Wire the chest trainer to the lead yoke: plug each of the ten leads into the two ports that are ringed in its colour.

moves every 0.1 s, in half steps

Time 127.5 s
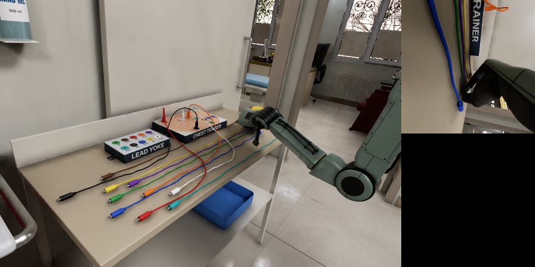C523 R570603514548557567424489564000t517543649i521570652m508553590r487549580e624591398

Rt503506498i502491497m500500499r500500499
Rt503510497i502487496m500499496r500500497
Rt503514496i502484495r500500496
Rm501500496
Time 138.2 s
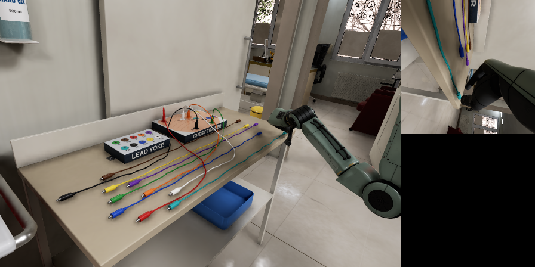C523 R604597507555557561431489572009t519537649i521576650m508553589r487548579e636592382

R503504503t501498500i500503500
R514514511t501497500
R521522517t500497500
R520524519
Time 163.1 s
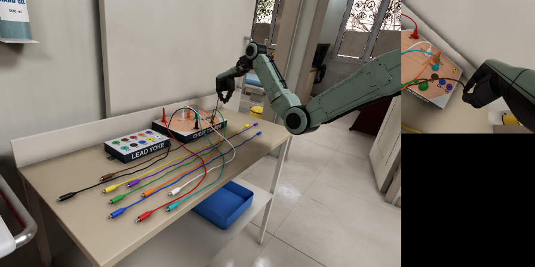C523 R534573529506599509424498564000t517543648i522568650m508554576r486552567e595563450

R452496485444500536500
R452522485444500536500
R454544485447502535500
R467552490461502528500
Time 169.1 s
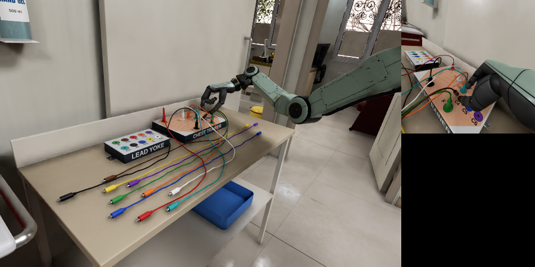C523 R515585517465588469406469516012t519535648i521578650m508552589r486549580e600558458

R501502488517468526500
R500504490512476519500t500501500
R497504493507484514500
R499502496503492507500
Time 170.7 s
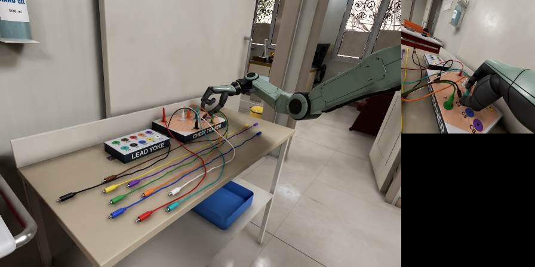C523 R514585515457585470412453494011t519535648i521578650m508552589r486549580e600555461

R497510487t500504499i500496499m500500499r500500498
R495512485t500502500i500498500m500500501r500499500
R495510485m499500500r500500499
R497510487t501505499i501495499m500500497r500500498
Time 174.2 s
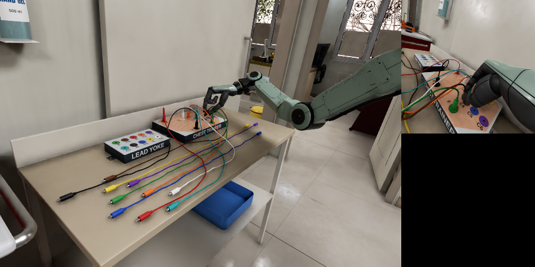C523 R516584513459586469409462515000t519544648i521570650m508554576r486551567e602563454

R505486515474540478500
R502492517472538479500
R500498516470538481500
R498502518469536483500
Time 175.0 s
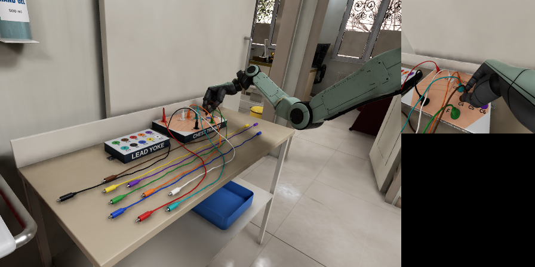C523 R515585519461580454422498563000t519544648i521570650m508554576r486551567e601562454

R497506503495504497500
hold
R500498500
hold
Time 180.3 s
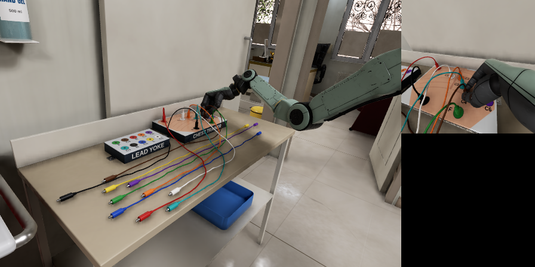C523 R513591517463580453423502564000t520545648i522569650m508554575r486551567e599563453

R499504494t500501500i500499500
R499504494t500499500i500501500
R501504496
R502498498t501500499i500500499
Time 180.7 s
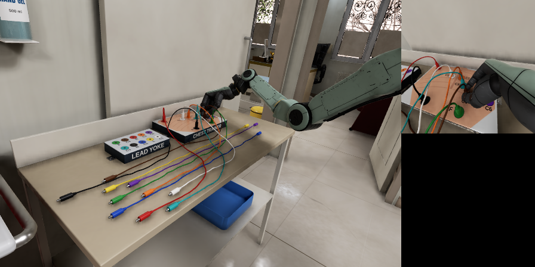C523 R513591516464580452423503563001t519543648i521573650m508554575r486551567e599563453

R505488503t501499500
R512478509502500498500t501496500i500502499
R522468511505500497500
R537458507512500491500
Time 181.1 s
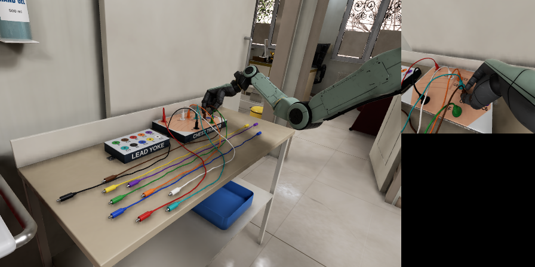C523 R515587518465581453423503563004t520541648i521574650m508554575r486551567e600562454

R549452499522500485500t500497500m500499506r500498505
R555458484529500480500t499498501i500500501m500499505r500499506
R554470471532498477500t499498501m500499509r500500508
R553478465534498475500m500500505r500499507
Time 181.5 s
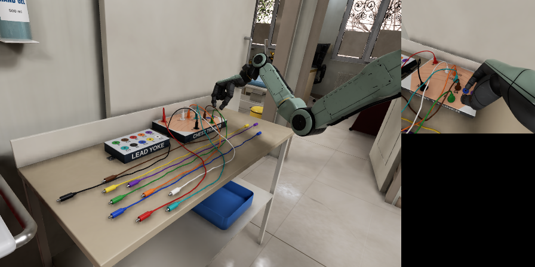C523 R529578516477593472423500564008t520538649i521576650m508552582r486550573e602567449

R556484462537498472500m500501505
R559490456540498470500m500500503r500499503
R561498450544500467500m500500503r500499502
R562504446549502466500m500500503
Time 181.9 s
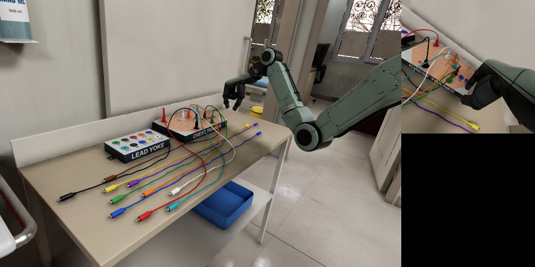C523 R541576509495600499423497564008t520537649i521575650m508553587r487549579e604576436

R562512446549502464500
R561522450547502464500
R557532456547502464500
R554538461545504465500
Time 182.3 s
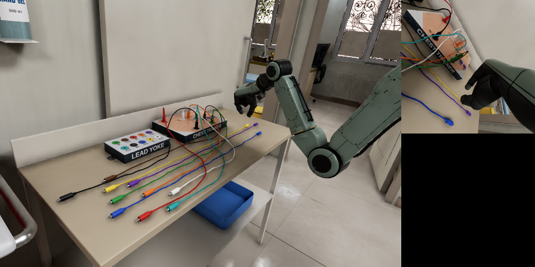C523 R555579500520592535423493564008t520537649i521575650m508553589r487548580e611587413

R552550471544504467500
R549564483544504467500
R538564494537504474500
R522554501525502481500
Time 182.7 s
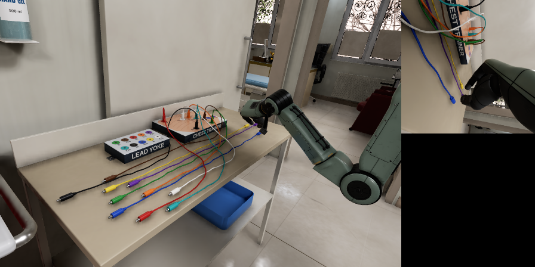C523 R567589495542568560424490564008t520537649i521575650m508553589r487548580e627592394

R511540505515500489500
R507528506510500494500
R505518505505500495500
hold
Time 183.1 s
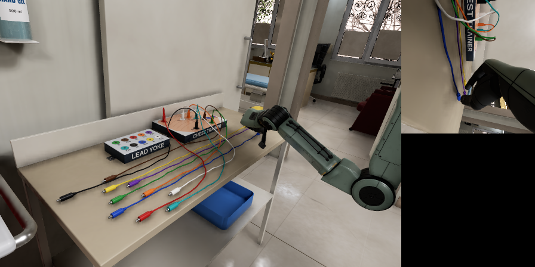C523 R570597497547558567423489563008t520537649i521575650m508553589r487548580e631592390

hold
R502502502
R508510510t500499500i499501500
R514520520500502502500
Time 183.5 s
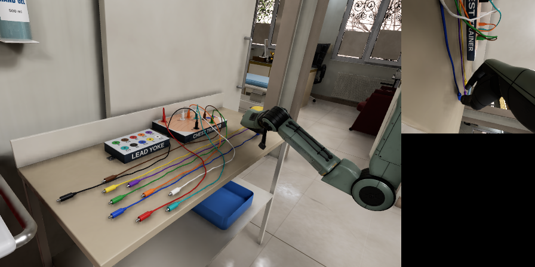C523 R571598498548557567423490563008t520537649i521575650m508553589r487548580e631592390

R515522524
R514520522
R509516512
R505510505
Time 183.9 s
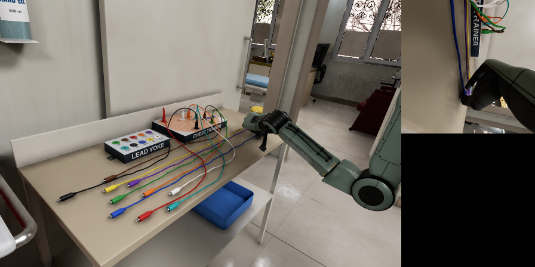C523 R574602502548557566424489564009t518537649i521576650m508553589r487548580e632592390

Rt502499500
R502506502
Rt504498500
hold
R502504500t504500501i500497500
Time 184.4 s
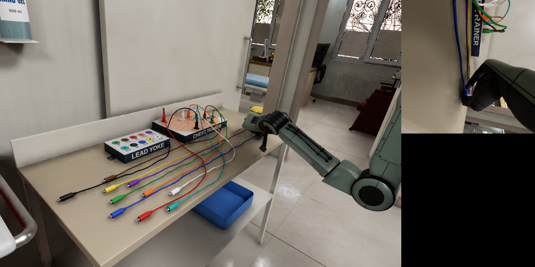C523 R574603503548557567424489564009t517537648i521576650m508553589r487548580e632592390

Rt503503501i501494500
R502504498i501494500
Rt503505500i501493500
Rt503505500i501494500
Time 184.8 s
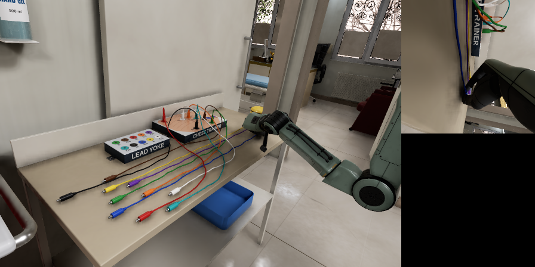C523 R575603502548557567424489564003t517540649i521569651m508553589r487548580e632592389

Rt503506500i501493500
Rt503502500i501495499
Rt503506498i501492497m500500499r500500499
Rt504511496i502488495m500500496r500500496
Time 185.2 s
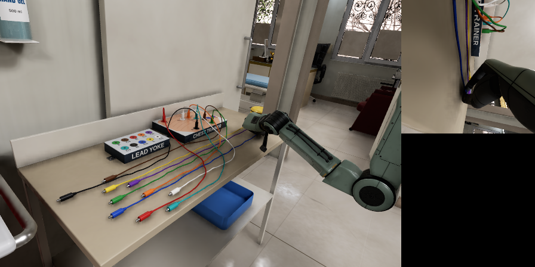C523 R574603503548557567424489564000t517541649i522567651m508553589r487548579e632592389

Rt503512496i502487495
Rt503512497i502486496m500500496r500500496
Rt504514496i503484494m500500496r500500497
R504496501t503516495i503482493m500500496r500500497
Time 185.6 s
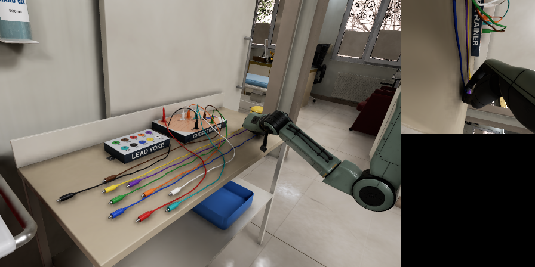C523 R574603503548557567424489564000t517542648i522567651m508553584r487548574e632592389

R505486503i503481493m500500496r500501497
R508470510498500502500t503515496i503485495m500500496r500501497
R514460518495500503500t503510498i502490497r500501497
R529454533486500509500t503508498i502492497m500500497r500501497
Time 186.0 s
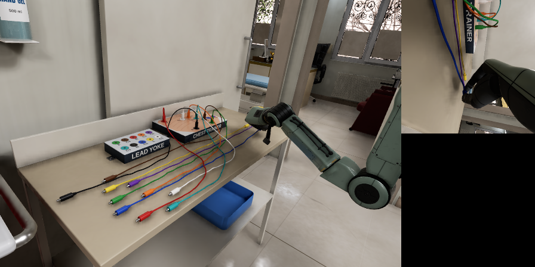C523 R577597505547559566424489564000t517541649i522567651m508553579r487549570e630592391

R540456548476498517500t503510497i501490496m500501497
R538460548470496522500t502512497i501488496r500501498
R532464538463496526500t502514496i502486495r500502499
R516462528458496529500t503516495i503484494
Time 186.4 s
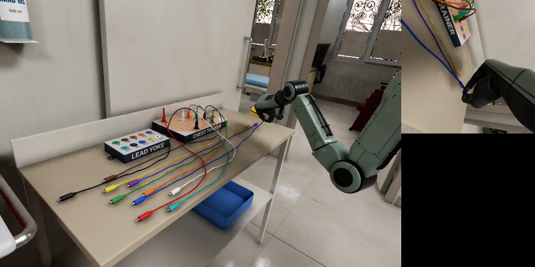C523 R584589514534579551424492564000t518541649i522567651m508554576r487551568e624591405

R497456520454496532500t503518494i503482493
R467454519454496532500
R438452521456496531500
R415454523458498529500t503515496i503485495
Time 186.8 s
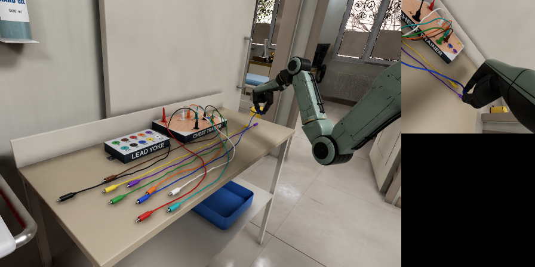C523 R574578518508598518423495564000t517542649i522566650m508554576r487552568e618583430

R400456524461498528500t503516495i503484494
R394462525461498526500t503517494i503482493
R391468526463500526500
R389480528465500527500
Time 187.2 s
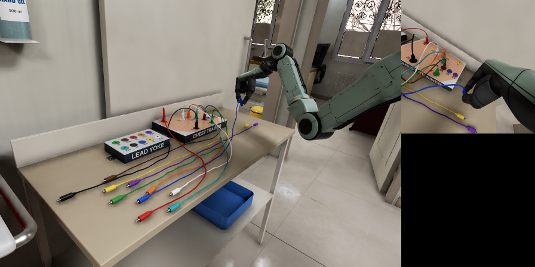C523 R554571522491599492423499564000t517541648i522566651m508554576r487552568e609569449

R389490526465500527500
R398508524466500525500
R415532522470502524500
R428546518474502523500
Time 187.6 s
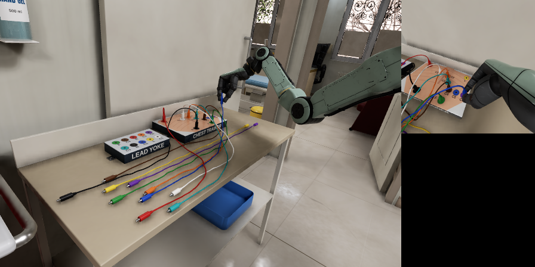C523 R531572526475591466422502563000t517541648i522566650m508554576r487552568e603559459

R447552515479502518500
R467554509485504513500
R482546506492504508500
R491534502497502505500
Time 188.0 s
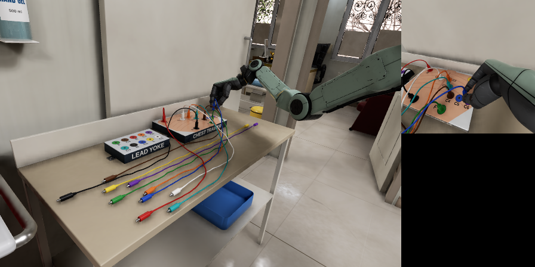C523 R523583528465582455423502563000t517541648i522566650m508554576r487552568e602556461

R496520501
Rt503514496i502487495r500500499
Rt502509498i501492498
hold
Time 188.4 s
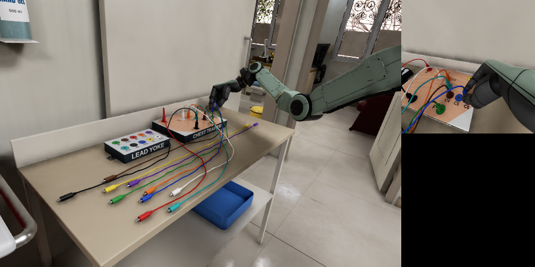C523 R522584528464582455423501564000t517541649i522567651m508554576r487552567e602556460

Rt502509498
Rr500500501
R490504491498500500500
R480508481
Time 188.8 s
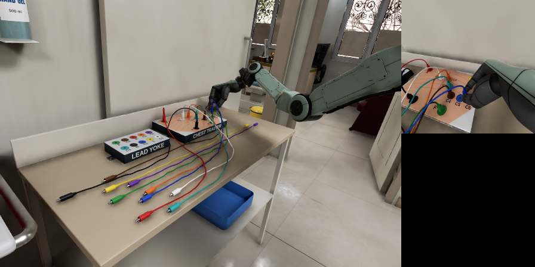C523 R521585527465582454423502564000t517541649i522567651m508554576r487552568e601557460

R480508479
R487508485
R494508490
R497510495
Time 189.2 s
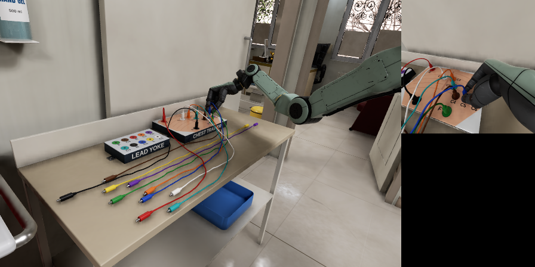C523 R518587524465582454423502564000t517541649i522567651m508554576r487552568e600558458

R498510500
R500510500
R500510500
R500510500
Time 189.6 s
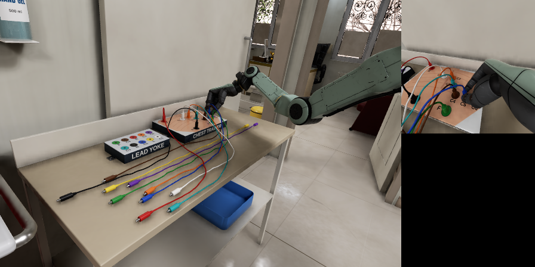C523 R518589524464582454423502564000t517541649i522567651m508554576r487552568e600559457

R500508500
Rt502511497i502490496
R500506498t501512496i502488495
Rt501514495i502487495
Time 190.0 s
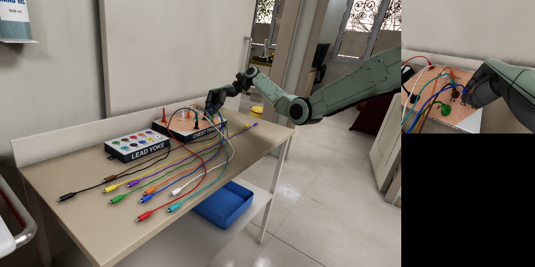C523 R518589524464582455423502564000t518541649i522566650m508554576r487552568e600559457

Rt502516495i503485495
R500506500t502520494i503481493
R500508502t503521493i504479492
R500510500
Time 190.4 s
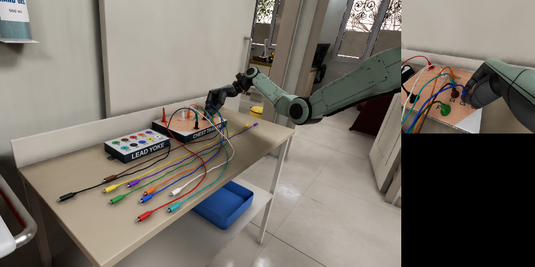C523 R518590524464582454423502564000t517542648i526565651m508554576r487552568e600559457

R500514498
Rt504521493
R498510498
Rt507519494
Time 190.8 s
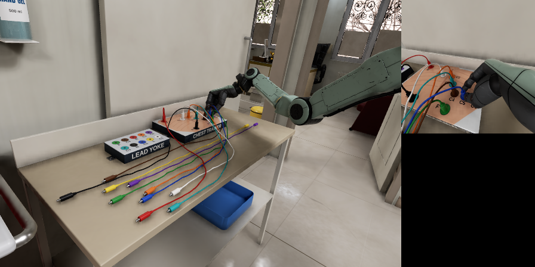C523 R519591524464582455423502564000t514550646i528561650m508554576r487552568e601559457

hold
hold
Rt507514495i497483492
R497506495
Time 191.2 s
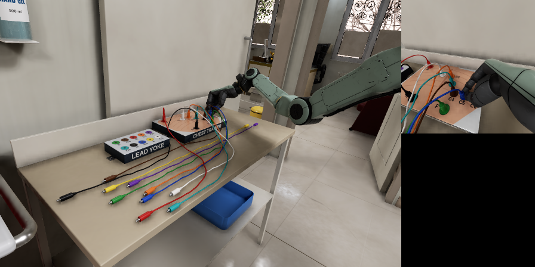C523 R519591525464582455423502564000t514550646i523559649m508554576r487552568e601559457

hold
Rt508511497i503487495
Rt507506499i501492497m500500501
Rt507500501i500497499m500499503r500499502
